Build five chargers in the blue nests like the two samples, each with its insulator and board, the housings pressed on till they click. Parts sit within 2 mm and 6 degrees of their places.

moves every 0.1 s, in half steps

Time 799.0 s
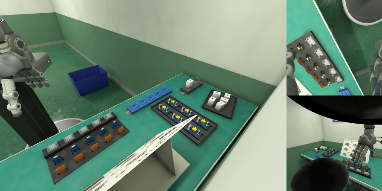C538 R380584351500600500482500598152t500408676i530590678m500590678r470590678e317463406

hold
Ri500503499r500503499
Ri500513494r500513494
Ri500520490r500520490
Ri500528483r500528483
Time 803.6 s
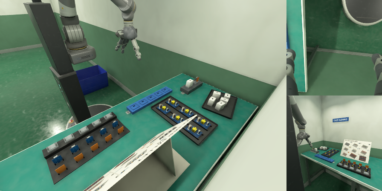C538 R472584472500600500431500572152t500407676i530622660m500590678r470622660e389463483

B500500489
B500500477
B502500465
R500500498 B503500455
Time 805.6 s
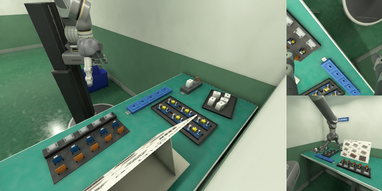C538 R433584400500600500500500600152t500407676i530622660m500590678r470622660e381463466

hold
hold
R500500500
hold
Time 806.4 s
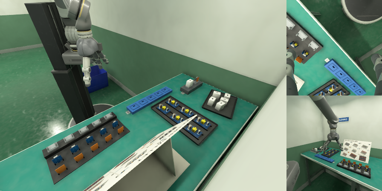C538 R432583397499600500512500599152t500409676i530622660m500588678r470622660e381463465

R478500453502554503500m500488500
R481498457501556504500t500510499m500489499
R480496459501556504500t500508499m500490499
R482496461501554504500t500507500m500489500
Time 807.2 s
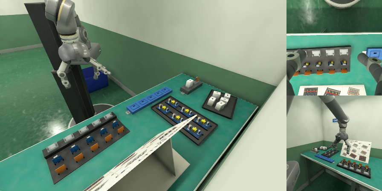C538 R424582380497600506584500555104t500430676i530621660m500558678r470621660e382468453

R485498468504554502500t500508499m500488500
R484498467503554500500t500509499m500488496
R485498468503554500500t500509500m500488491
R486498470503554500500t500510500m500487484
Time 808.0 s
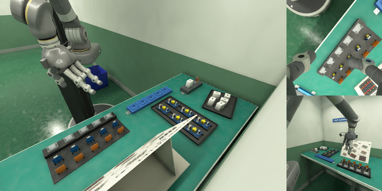C538 R417581366504599511596500471058t500453673i530621660m500534661r470621660e382473443

R486498470504554499500t500512485
R485498471502554499500t500510492i500503497m500497499r500503497
R486500473500554497500t500508500i500501499m500490496r500501499
R486498473502556496500t500499501i500504496m500501500r500504496
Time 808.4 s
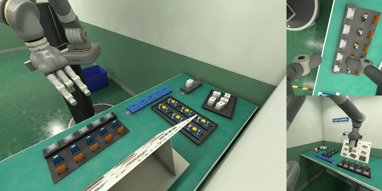C538 R414581359510599511574499433040t500465663i530620661m500528658r470620661e382475440

R485498471502556496500t500499495
R483498470502554496500t500499495
R485496471502554496500t500499497i500503497r500503497
R485498471502554499500t500499499
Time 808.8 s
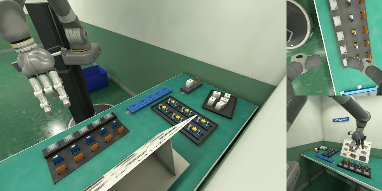C538 R411581353516598507539500408047t500464659i530619662m500534660r470619662e382476438

R485500471500554497500t500500499
R485498468499556496500i500503497r500503497
R482496468499556496500i500506495r500506495e495500497
R485498468499554496500e496500498
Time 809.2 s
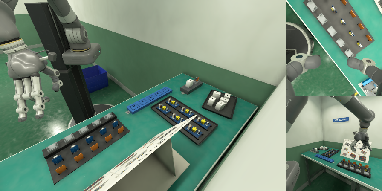C538 R407580345520598499497500400047t500464658i530620661m500534660r470620661e382476437

R485498468498554497500i500505496r500505496e502500499
R484496467498556497500i500503497r500503497
R483496465498556497500
R480498462498554497500
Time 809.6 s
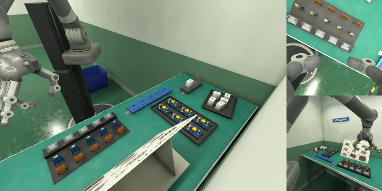C538 R403580337520597490455500411047t500464658i530624657m500534660r470624657e383477437

R479498458498554497500
R479496455498552497500
R482498458498538497500
R484498464499520498500
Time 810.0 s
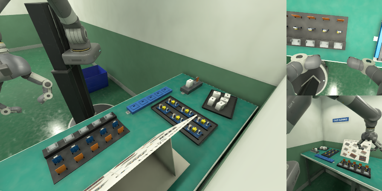C538 R399579328518597482428501431047t500464658i530625657m500534660r470625657e385479434

R488498479498508501500
hold
hold
hold
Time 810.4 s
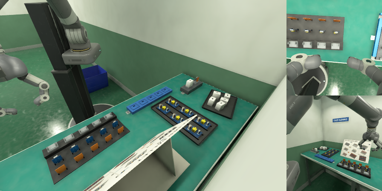C538 R398579326517597481426500432047t500464658i530625657m500534660r470625657e386480432

hold
R500506500e494508499
R500518500e494520499
R500532500e500532500
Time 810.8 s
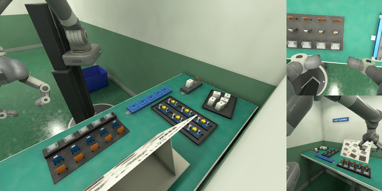C538 R398582326517597481427500432047t500464658i530625657m500534660r470625657e385482432

R501542502e502540499
R501552502e500544497
R500548500e500544497
R500544500e502542499
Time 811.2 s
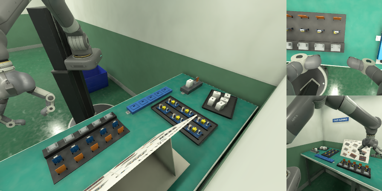C538 R398593326517597481427500432047t500464658i530625657m500534660r470625657e385492432

R501542502e500540500
R500540500e499540498
R499536498e500538500
R500536500e500538500
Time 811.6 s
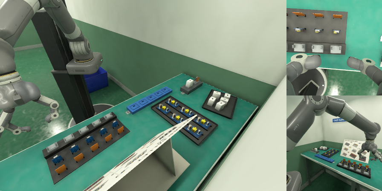C538 R398602326517597481427500432047t500464658i530625657m500534660r470625657e385501432

R501536502e500538500
R500538500e500538500
R500538500e500538500
R500538500e500538500
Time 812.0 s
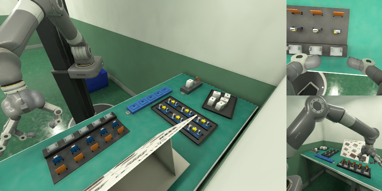C538 R398610326517597481427500432047t500464658i530625657m500534660r470625657e385509432

R500536500e500538500
R500530500e500538503
R501520502e501530504
hold
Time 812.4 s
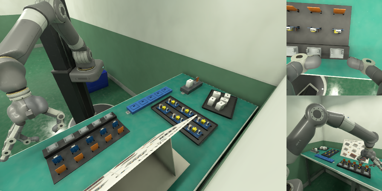C538 R398616326517597481427500432047t500464658i530625657m500534660r470625657e385517432

hold
hold
hold
hold
R496516498
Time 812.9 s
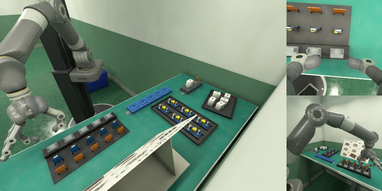C538 R398616326517597481427500432047t500464658i530625657m500534660r470625657e385517432

R492532496
R492542496
R493544495
R493538495
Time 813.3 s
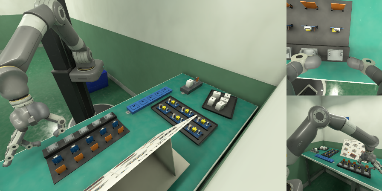C538 R397624325517597482427500432047t500464658i530625657m500534660r470625657e385520429

R495530497
R497516500
R498504501
hold
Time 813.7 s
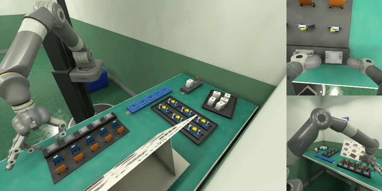C538 R396628324517597482427500432047t500464658i530625657m500534660r470625657e385521427

hold
R499508498t500503500m500496500
R497516500t500504500m500495500
R498518501
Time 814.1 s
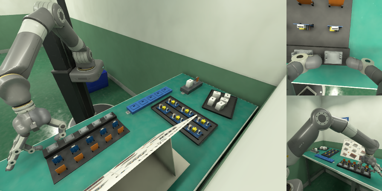C538 R396630324517597481427500432042t500466658i530625657m500531660r470625657e385522427

R500516500t500506500m500495500
R500512500m500495500
R500506500500502500500t500505500
Rm500495500
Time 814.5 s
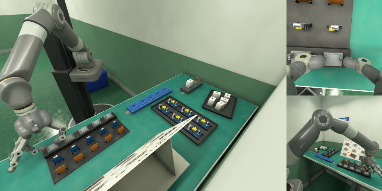C538 R396633324517597481426500433032t500471658i530625657m500526660r470625657e385522426

Rt500503500m500496500
Rt500503500m500496500
Rt500499499m500499499
Rt500501498i500495504m500496498r500495504
Ri500493506r500493506
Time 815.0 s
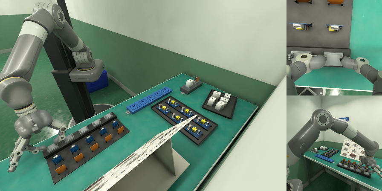C538 R396633324517597481426500433028t500471658i530622659m500523660r470622659e385522426

R500496500t500503499i500493506m500495499r500493506
R500474500i500492506r500492506
R501448502t500504499i500492506r500492506
R505426506i500492506m500495498r500492506
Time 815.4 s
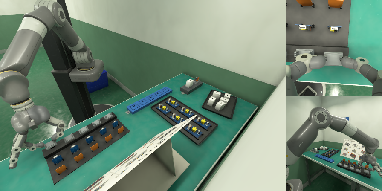C538 R396625325517597481426500433028t500472658i530613666m500523660r470613666e385521428

R516418513i500492505r500492505
R543432535i500492505r500492505
R571452556
R588474568i500494503r500494503
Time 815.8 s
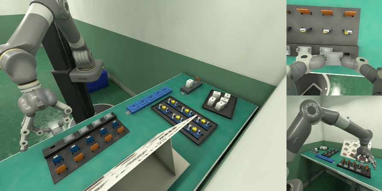C538 R407611334517597481426499433028t500472658i530605672m500523660r470605672e388513438

R591492573502502499500
R593500574502502499500e516474552
R594500576
R592500577
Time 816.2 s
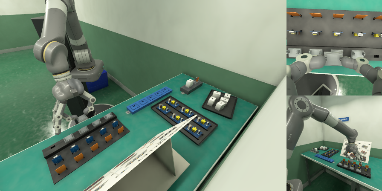C538 R428611350517597481425500434028t500472658i530601673m500523660r470601673e393507451

R594500576500502500500
R593498574
R593498574
R593500574
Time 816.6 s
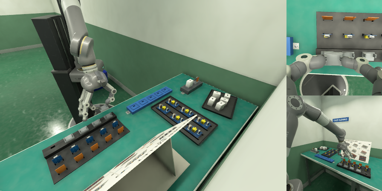C538 R449611367516597480424499435028t500472658i530601673m500523660r470601673e397503461

R594500576502500499500
R594500576
R591500573
R587504571
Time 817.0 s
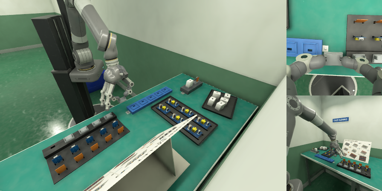C538 R470611384517597480424500435028t500472658i530601673m500523660r470601673e401503467

R581508566500502500500
R565520553
R548530538
R526536520
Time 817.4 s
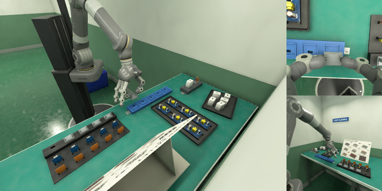C538 R483616395516597480424499435028t500472658i530601673m500523660r470601673e407504468

R509534508e509506485
R500522503
hold
hold
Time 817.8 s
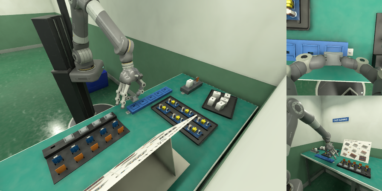C538 R483620395516597480424500435028t500472658i530601673m500523660r470601673e408505466

hold
R500512497501500502500i500499500m500494497r500499500
R500524497502502503500
R500528497
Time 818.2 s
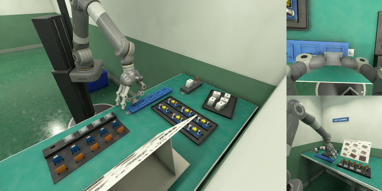C538 R483624395515597481423499436028t500472658i530599674m500523660r470599674e410505465

R500524497500500503500
R499512498500500503500
R500504500
hold
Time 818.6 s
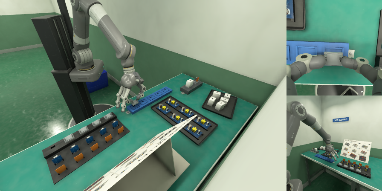C538 R483626394514597481423498436028t500472658i530599673m500523660r470599673e412507464

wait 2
R500502500
R499504498
R499506498
R500508500
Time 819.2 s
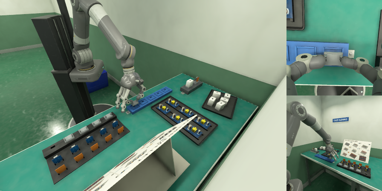C538 R483627394514597481423498436028t500472658i530599673m500523660r470599673e412507464

R500510500
R500510500
R500508500
R500508500
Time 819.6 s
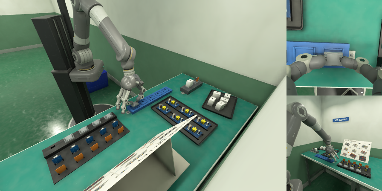C538 R483629394514597481423498436028t500472658i530599673m500523660r470599673e413507463

R500510500
R498510501
R498510501
R500510500
